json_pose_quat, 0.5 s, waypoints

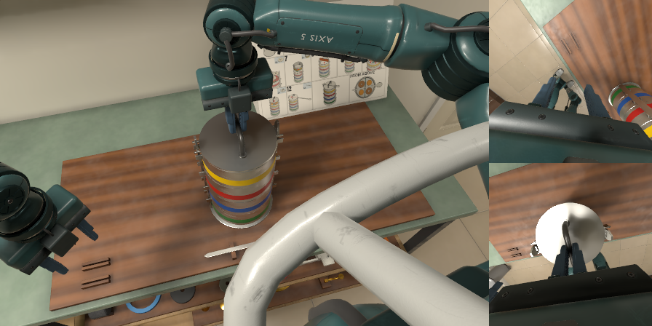R 491 -14 307, 0 -1 -100, -12 -99 1, 9. L 389 308 238, 0 0 -100, 61 -79 0, 55. Base. Camera 129 99 748, 52 -18 -83, -35 -94 -2
{"right": {"position": [0.491, -0.014, 0.307], "rotation": [0.003, 0.998, -0.058, -0.001], "gripper": 0.009}, "left": {"position": [0.389, 0.308, 0.238], "rotation": [0.002, 0.946, 0.324, 0.000], "gripper": 0.055}, "base": [0.000, 0.000, 0.000]}

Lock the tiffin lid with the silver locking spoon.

{"right": {"position": [0.491, -0.014, 0.311], "gripper": 0.028}}
